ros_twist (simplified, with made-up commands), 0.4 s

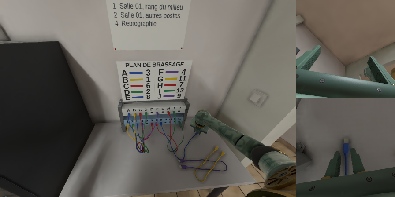R 420 -586 862, 15 -30 -94, -91 -42 -1, 24. L 219 348 1302, 0 -14 99, -90 -44 -6, 110. Base. Head -25 32. Camera 124 -38 1468, 77 -36 -53, -42 -91 0

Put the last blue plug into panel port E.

right_twist: {linear: {x: 0.002, y: -0.007, z: -0.021}, angular: {x: 0.00, y: 0.00, z: 0.02}}
right_gripper: {position: 0.024}
left_twist: {linear: {x: 0.000, y: 0.000, z: 0.000}, angular: {x: 0.00, y: 0.00, z: 0.00}}
left_gripper: {position: 0.110}
cmd_vel: {linear: {x: 0.000, y: 0.000}, angular: {z: 0.000}}
head: {pan: 0.00, tilt: 0.00}
